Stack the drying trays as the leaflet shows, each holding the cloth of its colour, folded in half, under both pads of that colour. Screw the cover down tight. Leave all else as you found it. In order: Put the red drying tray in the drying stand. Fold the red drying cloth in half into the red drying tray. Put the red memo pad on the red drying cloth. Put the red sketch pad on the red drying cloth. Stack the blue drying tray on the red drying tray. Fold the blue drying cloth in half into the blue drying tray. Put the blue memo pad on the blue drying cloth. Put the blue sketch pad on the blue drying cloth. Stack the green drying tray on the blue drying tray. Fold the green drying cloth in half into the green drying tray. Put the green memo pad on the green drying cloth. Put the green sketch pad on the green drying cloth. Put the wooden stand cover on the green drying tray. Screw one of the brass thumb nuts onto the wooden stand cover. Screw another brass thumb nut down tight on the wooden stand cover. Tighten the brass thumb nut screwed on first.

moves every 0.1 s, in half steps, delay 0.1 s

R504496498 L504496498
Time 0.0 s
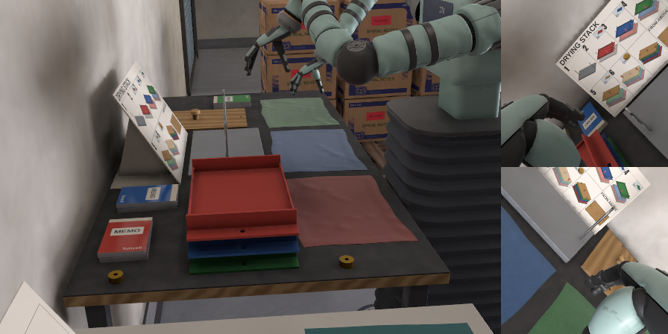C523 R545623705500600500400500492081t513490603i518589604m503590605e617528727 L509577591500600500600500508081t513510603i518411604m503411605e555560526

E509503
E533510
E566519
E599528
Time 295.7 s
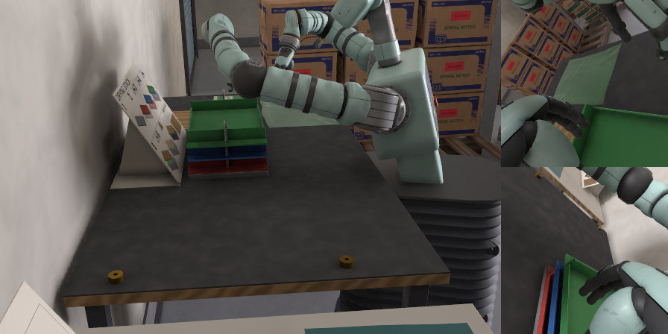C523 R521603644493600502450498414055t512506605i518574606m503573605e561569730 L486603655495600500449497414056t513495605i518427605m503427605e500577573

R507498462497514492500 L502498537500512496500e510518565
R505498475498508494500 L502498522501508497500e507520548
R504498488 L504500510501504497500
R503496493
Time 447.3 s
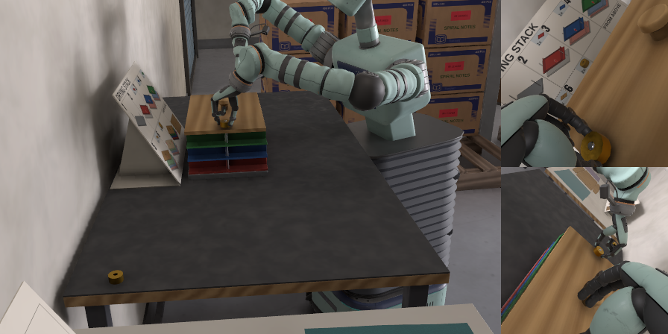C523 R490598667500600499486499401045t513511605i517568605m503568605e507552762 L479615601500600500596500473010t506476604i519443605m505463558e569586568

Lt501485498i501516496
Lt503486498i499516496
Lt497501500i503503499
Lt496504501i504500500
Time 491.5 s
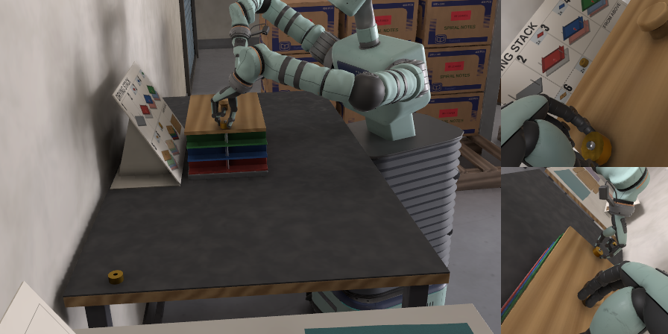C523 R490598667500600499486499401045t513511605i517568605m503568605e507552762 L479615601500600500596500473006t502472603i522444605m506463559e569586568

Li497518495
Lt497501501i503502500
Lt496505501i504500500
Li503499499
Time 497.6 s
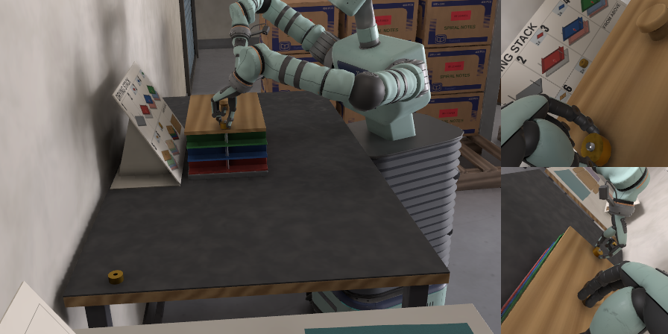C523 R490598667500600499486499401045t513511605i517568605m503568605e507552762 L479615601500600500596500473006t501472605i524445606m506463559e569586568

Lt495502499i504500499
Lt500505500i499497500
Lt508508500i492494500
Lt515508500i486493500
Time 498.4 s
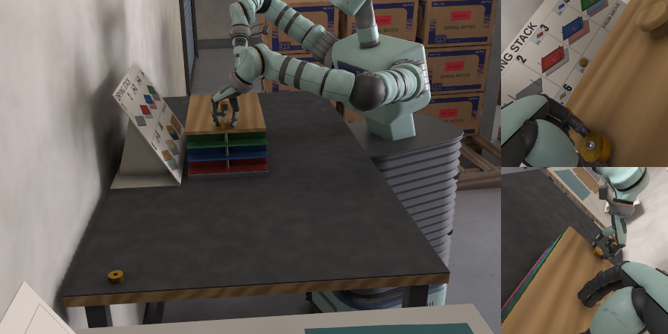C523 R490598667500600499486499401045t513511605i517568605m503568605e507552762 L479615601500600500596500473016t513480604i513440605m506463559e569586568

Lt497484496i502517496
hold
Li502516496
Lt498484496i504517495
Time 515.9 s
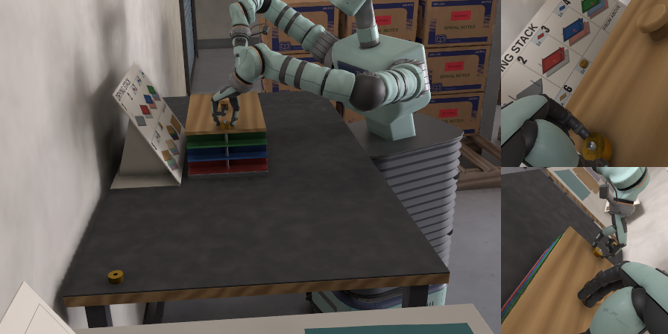C523 R490598667500600499486499401045t513511605i517568605m503568605e507552762 L479615601500600501596500472013t514478604i512441605m506463559e569586568

Lt497485496i502516496
hold
L502496500t497485496i504516495
Lt497484496i505517495
L502496500t496483496
Lt496482496i503518495
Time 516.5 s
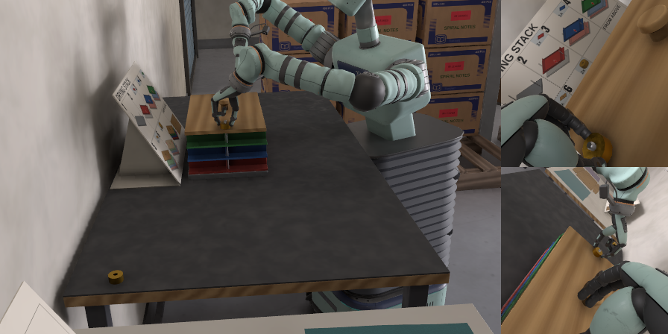C523 R490598667500600499486499401045t513511605i517568605m503568605e507552762 L479615601500600501596500473012t512477604i516442605m506463559e569586568

Lt495481496i502518495
Lt495480496i501519495
Lt496480496
Lt487495498i505505499
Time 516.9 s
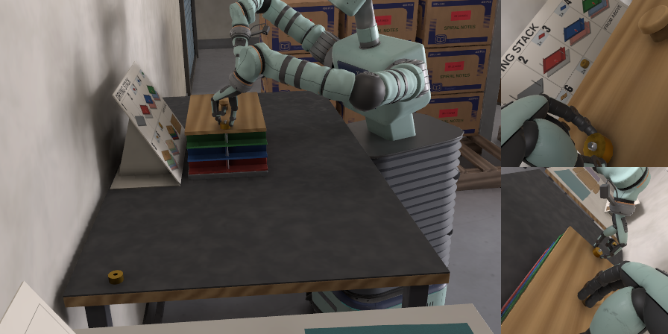C523 R490598667500600499486499401045t513511605i517568605m503568605e507552762 L479614601500600501596500473011t511477606i522443606m506463559e569586568

Lt485497498i507503499
Lt487497498i506502499
Lt498503499i499498499
Lt507507500i491494500
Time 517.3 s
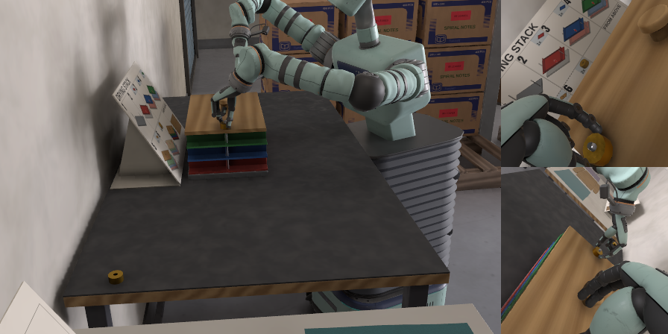C523 R490598667500600499486499401045t513511605i517568605m503568605e507552762 L479615601500600501596500473008t496474605i529445605m506463559e569586568

Lt514508500i485493500
Lt515506499i486495500
Lt510499499i492502500
Lt504490498i498511499
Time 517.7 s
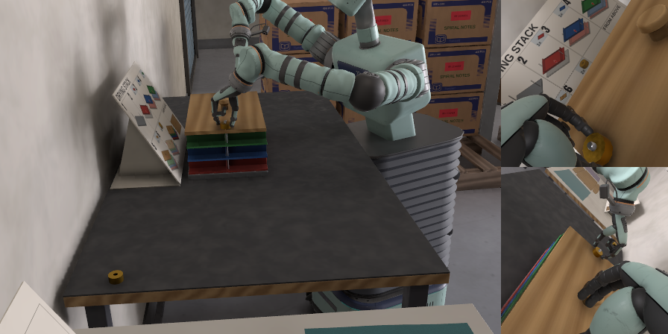C523 R490598667500600499486499401045t513511605i517568605m503568605e507552762 L479615601500600501596500472019t511481604i513438605m506463559e569586568

Lt502483497i502517497
Lt498484496i503517495
Lt497485496
Lt497485496
Lt497484496i503516495
Lt497483496i504517495
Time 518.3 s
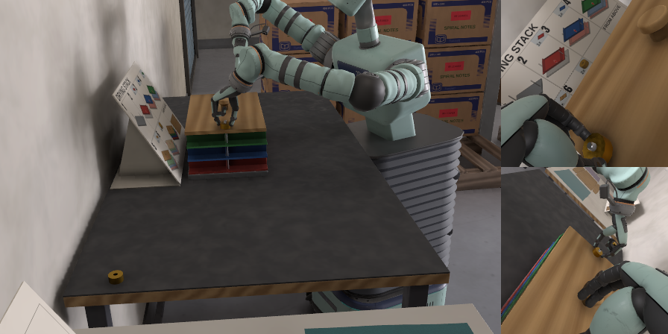C523 R490598667500600499486499401045t513511605i517568605m503568605e507552762 L479615601500600501596500472012t512477604i513442605m506463559e569586568

Lt497482496i505517495
Lt496481496i504518495
Lt496480496i502519495
hold
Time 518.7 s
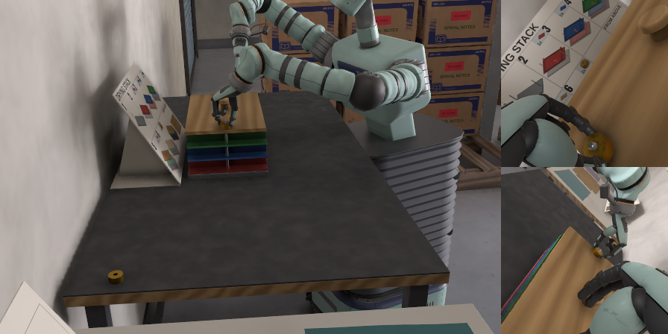C523 R490598667500600499486499401045t513511605i517568605m503568605e507552762 L479614601500600501596500473011t511476606i521443606m506463559e569586568

Lt498484497i499516495
Lt493488498i500512497
Lt486495498i504505499
Lt485497497i505501499
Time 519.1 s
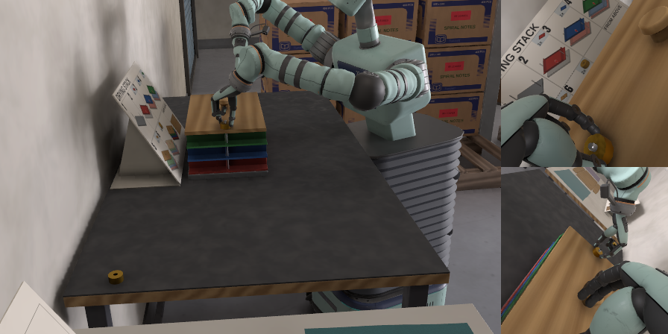C523 R490598667500600499486499401045t513511605i517568605m503568605e507552762 L479614602500600501596500473010t506477607i526446606m506463559e569586568

Lt492500498i501497500
Lt503506499i494494500
Lt511508500i488493500
Lt513506500i486495500
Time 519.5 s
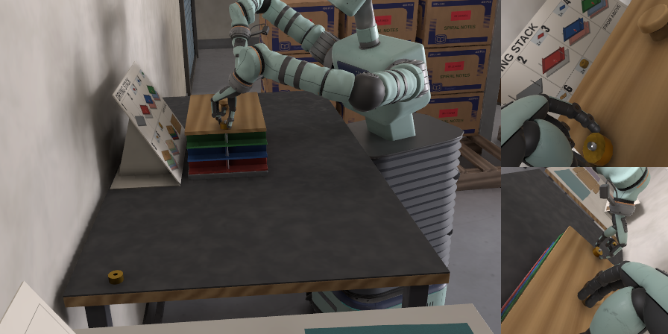C523 R490598667500600499486499401045t513511605i517568605m503568605e507552762 L479615601500600501596500472015t503479605i522440606m506463559e569586568

Lt499499500i501501500
Lt503501500i498500500m500501502
Lt505502500i497500500m500501503
Lt507501500i494500500
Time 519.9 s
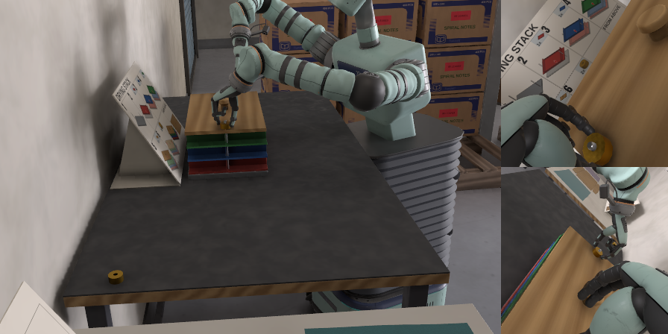C523 R490598667500600499486499401045t513511605i517568605m503568605e507552762 L479615601500600501596500472017t509481605i516439606m506464561e569586568

Lt504504500i497497500
hold
L502498500
hold
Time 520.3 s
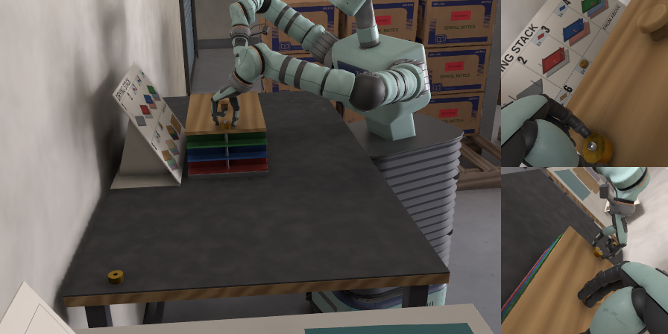C523 R490598667500600499486499401045t513511605i517568605m503568605e507552762 L479615601500600501596500472022t513485605i513436606m506464562e569586568

L502500502
hold
L504498500
L504498500
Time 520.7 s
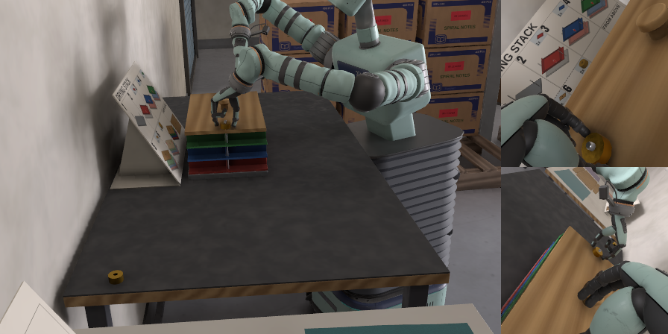C523 R490598667500600499486499401045t513511605i517568605m503568605e507552762 L479615601500600501596500472023t513485605i513436606m506464562e569587568

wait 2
L502498500
hold
L502498502
L502498502
hold
L502498500
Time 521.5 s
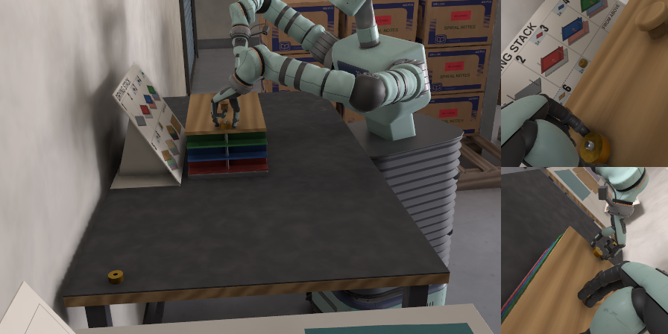C523 R490598667500600499486499401045t513511605i517568605m503568605e507552762 L479616601500600501596500472023t513485605i513436606m506464562e569587568

hold
hold
hold
L504494500i499500499
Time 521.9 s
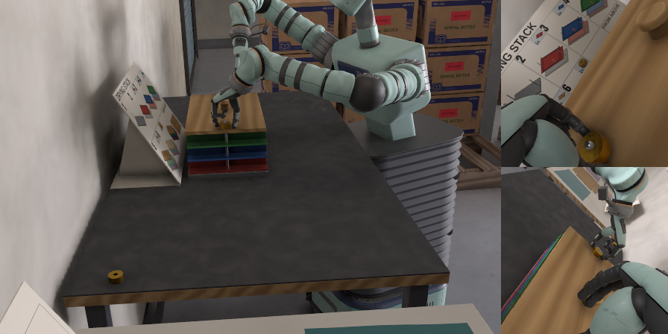C523 R490598667500600499486499401045t513511605i517568605m503568605e507552762 L479616601500600501596500472023t513485605i513436606m506464562e569587568

hold
L502492500
hold
L502494502
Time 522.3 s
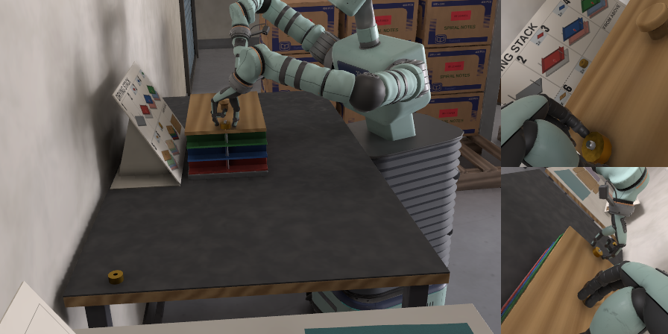C523 R490598667500600499486499401045t513511605i517568605m503568605e507552762 L479615601500600501596500472023t513485605i512436605m506464562e569587568

hold
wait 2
Lt500494500i501504501
hold
Lt499494500i500505500
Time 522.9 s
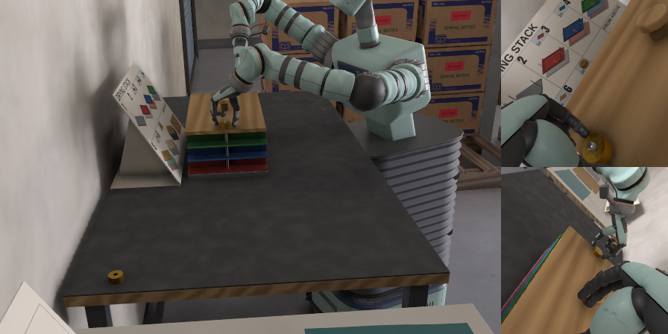C523 R490598667500600499486499401045t513511605i517568605m503568605e507552762 L479615601500600501596500472019t513482605i513438606m506464562e569586568

Lt500494500i500506500
Lt500495500i500506500
Lt500497499i500504499
L502496500t501492498i501508498m500500499
Lt501487496i502513496m500500497
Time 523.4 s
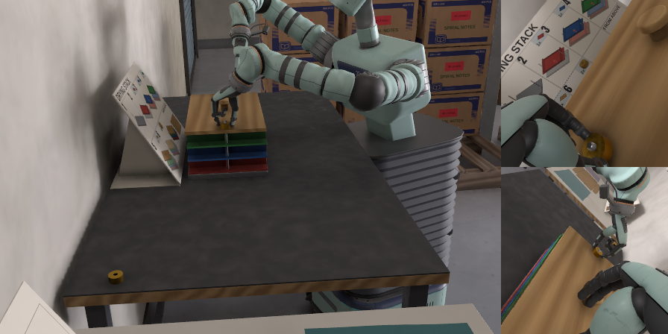C523 R490598667500600499486499401045t513511605i517568605m503568605e507552762 L479615601500600501596500472013t513478605i513442606m506464561e569586568

Lt501486496i502514496
Lt501485496i502515496m500500497
Lm500500497
hold
Lm500500497
hold
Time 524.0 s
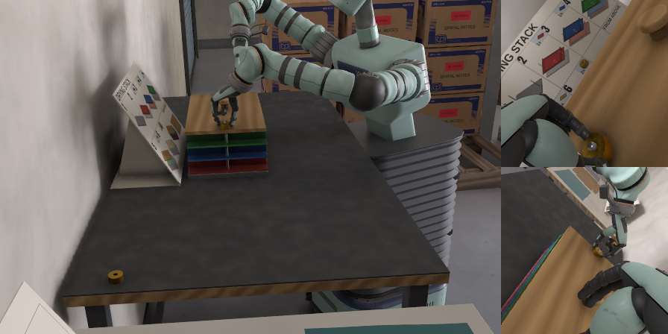C523 R490598667500600499486499401045t513511605i517568605m503568605e507552762 L479615601500600501596500472012t513477605i513442605m506464556e569586568

hold
Lm500500498
hold
hold
Lm500499499
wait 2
L504496500498506500500
L504496500498518500500
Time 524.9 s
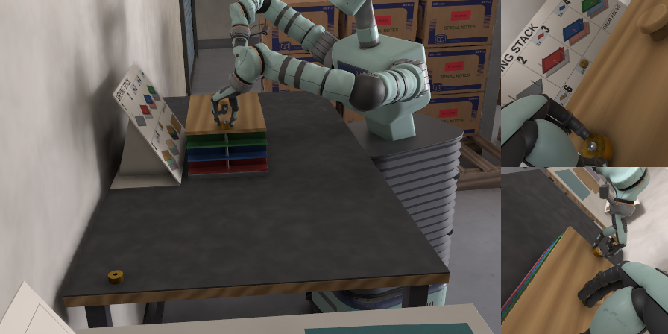C523 R490598667500600499486499401045t513511605i517568605m503568605e507552762 L479615601500600501596500472012t513477605i513442605m506463553e569587568

L502496500500528500500
L502496500500532500500
L504496502500530500500
L504496502500530500500
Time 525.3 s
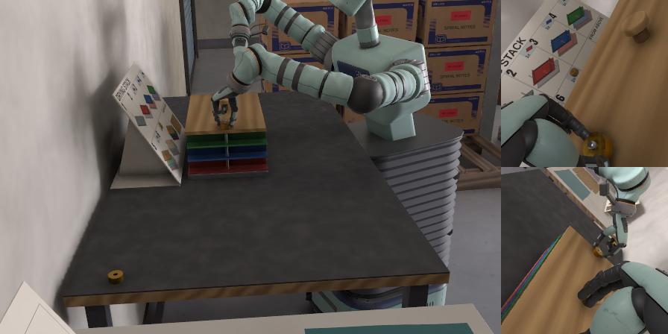C523 R490598667500600499486499401045t513511605i517568605m503568605e507552762 L479615601501600500588499453012t516477605i513442605m506463553e567589569

L504496502500530500500t496487496
L502496502500532500500
L502496502500532500500
L504496502500526500500t492487496
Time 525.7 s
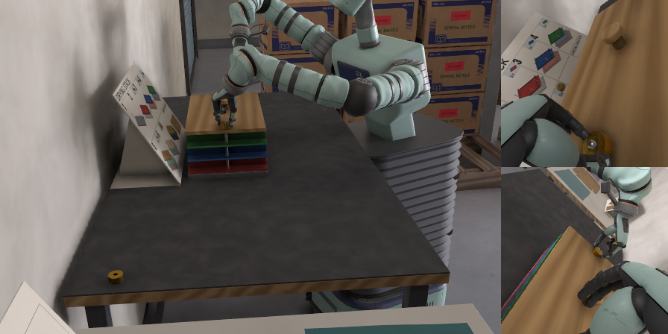C523 R490598667500600499486499401045t513511605i517568605m503568605e507552762 L479615601501600500575500434012t519476605i512442606m506463553e563591572

L504496502500518500500
L504496500500498500500
L504496500t489487496
hold
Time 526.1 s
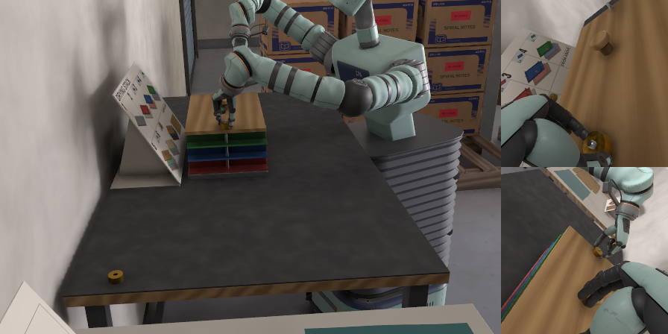C523 R490598667500600499486499401045t513511605i517568605m503568605e507552762 L479615601501600500571500430012t519476605i512441606m506463553e563591572

hold
hold
L502498500500500500500t492489497i503514496
Lt496496499i501506499
Lt500501500i500499500
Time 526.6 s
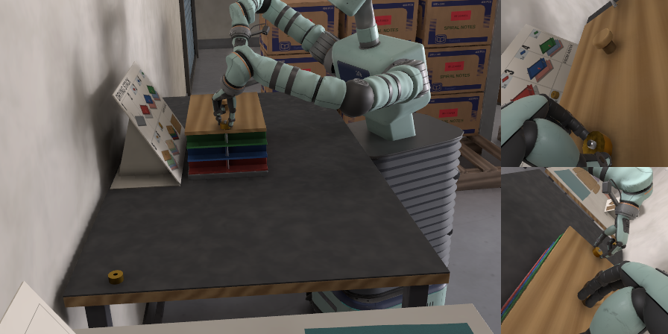C523 R490598667500600499486499401045t513511605i517568605m503568605e507552762 L479615601501600500572500430012t519477605i512442606m506463553e563591572

Li500499500
Lt499502500i500498500
Lt499502500i500498500
Lt499503500i500497500
hold
Lt498503500i501500500m500501503
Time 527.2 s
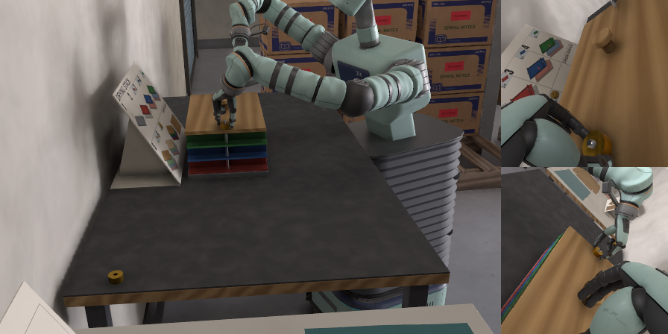C523 R490598667500600499486499401045t513511605i517568605m503568605e507552762 L479615601501600500571500430018t519480605i512437606m506463553e563591572

Lt496502500m500501506
Lt496501500i501502500m500501506
Lt496501500m500500505
Lm500500504
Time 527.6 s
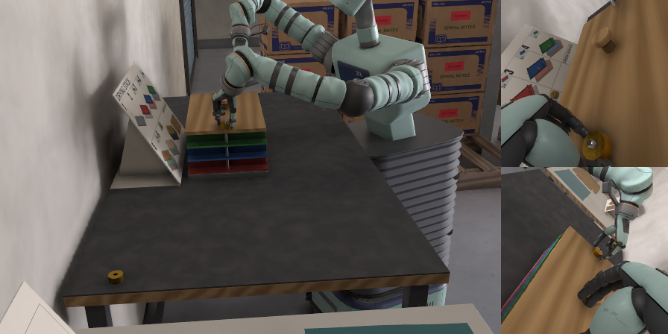C523 R490598667500600499486499401045t513511605i517568605m503568605e507552762 L479615601501600500571500430019t515482605i513438606m506464559e563591572

hold
hold
L504496502
L504496502500498500500
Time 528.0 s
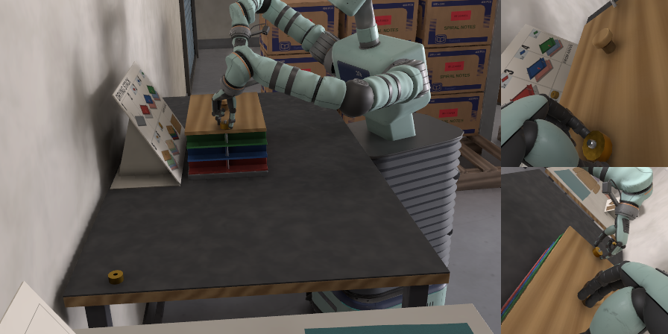C523 R490598667500600499486499401045t513511605i517568605m503568605e507552762 L479615601501600500571500430019t513483605i513438606m506464562e563591572

hold
L504496502500498500500
hold
hold
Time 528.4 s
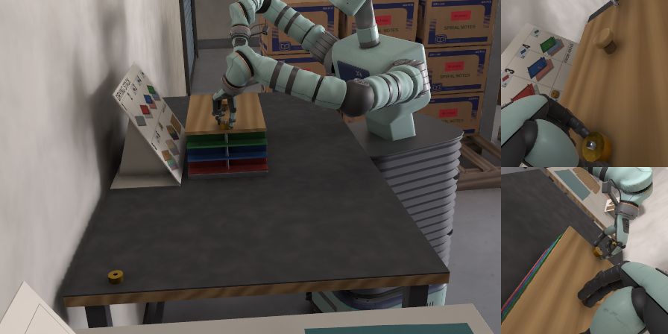C523 R490598667500600499486499401045t513511605i517568605m503568605e507552762 L479615601501600500572499431019t513483605i513438606m506464562e563591572

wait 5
Lt500495500i500506500
Lt500494500
Li500501500
Lt500499500i500503499
Lt500495499i501509498
Lt501490497i502514497m500500498
Lt501486496i502518495m500500497
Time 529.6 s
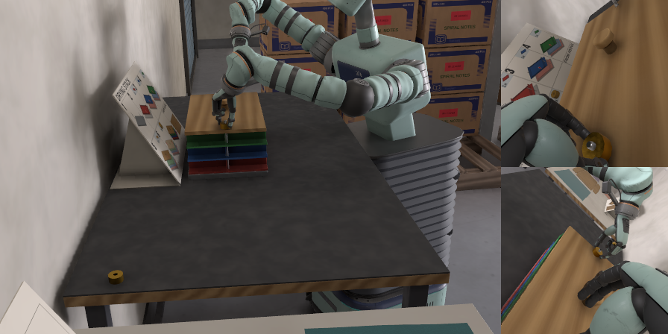C523 R490598667500600499486499401045t513511605i517568605m503568605e507552762 L479615601501600500572499431012t513478604i513442606m506464560e563591572

hold
Lm500500497
hold
Lm500500497
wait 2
L502496500m500500497
hold
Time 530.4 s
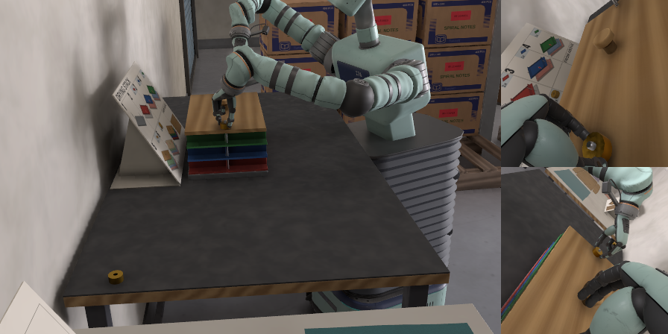C523 R490598667500600499486499401045t513511605i517568605m503568605e507552762 L479615601501600500572500431012t513477604i512442605m506464556e563591572

hold
hold
Lm500499499
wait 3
L504496500500502500500
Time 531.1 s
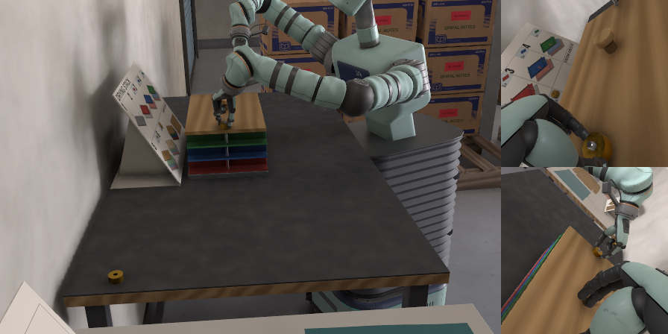C523 R490598667500600499486499401045t513511605i517568605m503568605e507552762 L479615601501600500572499431012t513477604i512442605m506463553e563591572

L504496500500510500500
L504496500500516502500
L502496502500518502500
L502496502500518500500
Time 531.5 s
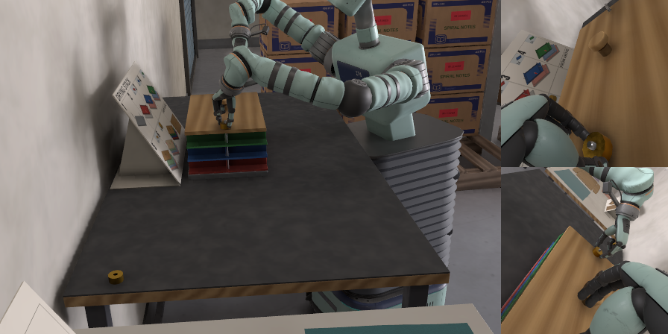C523 R490598667500600499486499401045t513511605i517568605m503568605e507552762 L479615601500600500565500424012t514478604i512442605m506463553e561592573

L504496502500518500500
L504496502500520500500
L502496500500520500500
L504496502500518500500t497487496m500499500
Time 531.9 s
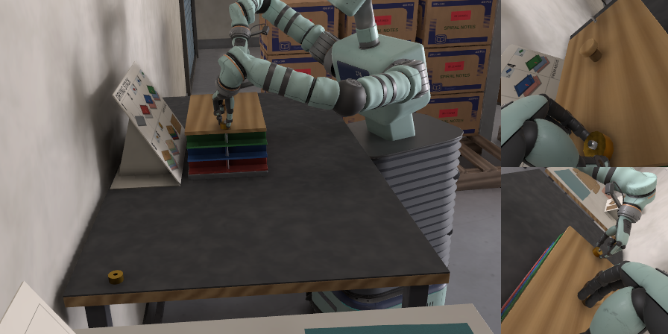C523 R490598667500600499486499401045t513511605i517568605m503568605e507552762 L478615601501600500554500416012t516477604i512443605m506463553e558592576

L506496503500516500500
L504496502500514500500
L504496502500510500500
L504496500498508500500
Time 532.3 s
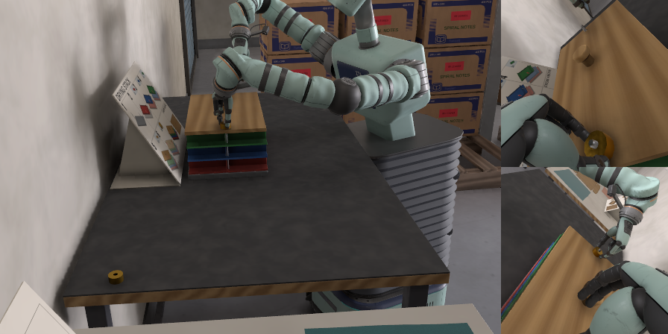C523 R490598667500600499486499401045t513511605i517568605m503568605e507552762 L478615601501600501545500411012t516477604i512443605m506462553e556591579

L504496502498506500500
L506496503500506500500t496488497
L504496502500508500500
L502496500500508500500
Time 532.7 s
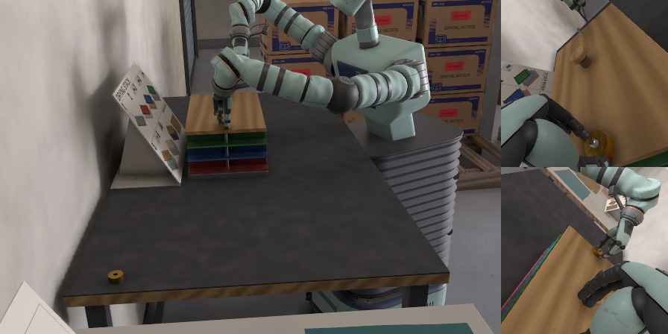C523 R490598667500600499486499401045t513511605i517568605m503568605e507552762 L478615601501600500541500409012t516477604i512443605m506462553e555591580

L504496502500506500500t495488496i503515496
L504496502500506500500
L504496502500508500500
L504496502500508502500
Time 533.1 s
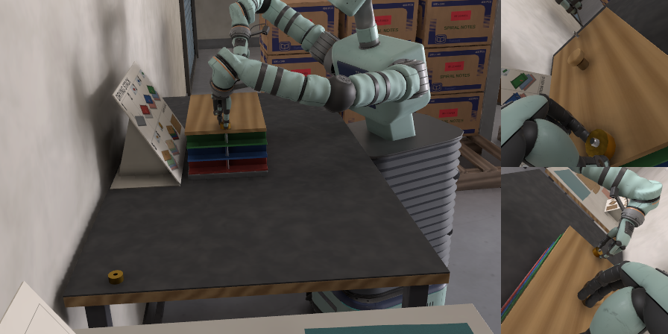C523 R490598667500600499486499401045t513511605i517568605m503568605e507552762 L477615601501600500537500407012t514477604i512444605m506462553e553591582

L506496503500508502500
L506496501500506500500t501491498
L504496498500506500500t503492498
L504496500500508500500
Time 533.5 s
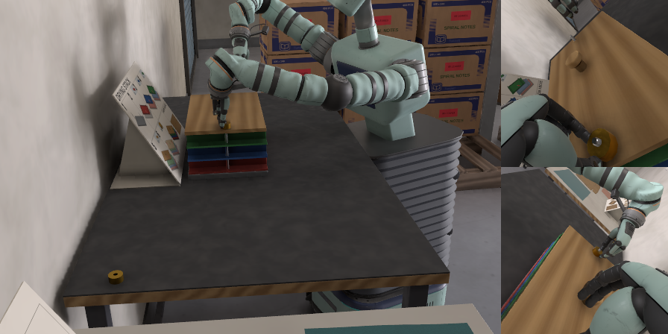C523 R490598667500600499486499401045t513511605i517568605m503568605e507552762 L477615601500600500532500405007t510473603i513446605m506462553e552590584

L506496501500506500500
L506496501498506500500t503491498i502514496
L504496500498506500500
Li502513496
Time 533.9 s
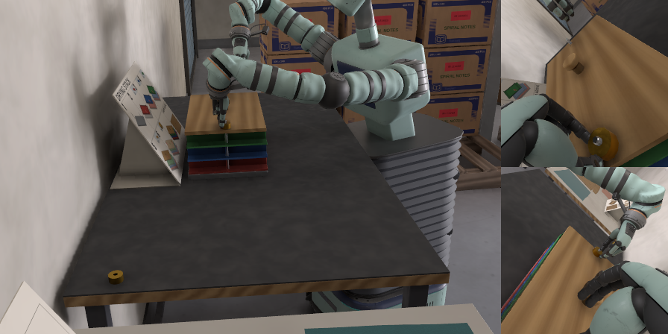C523 R490598667500600499486499401045t513511605i517568605m503568605e507552762 L476615601501600500528500404006t511473603i513447605m506462553e550589586

hold
Lt502489497i502513496
hold
L506496501t501493499i501508498
Lt500499500i500501500
Lt500501500i500499500
L506498501t500502500i500499500
Lt500502500i500498500
Lt500503500i500498500
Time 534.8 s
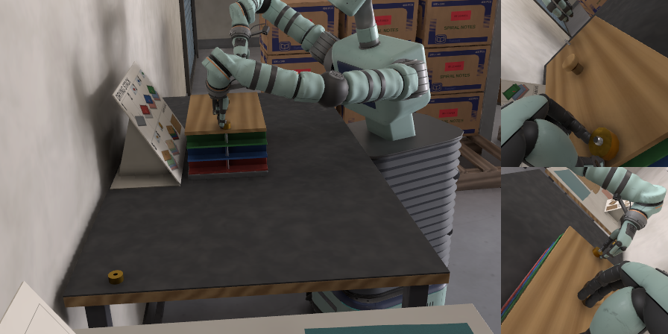C523 R490598667500600499486499401045t513511605i517568605m503568605e507552762 L476615601501600500527499404010t511476604i513445606m506462553e550589587

Lt501506500i501494500m500501503
Li500494499m500501506
Lt501504500m500502506
Lt501502500i499499500m499501506
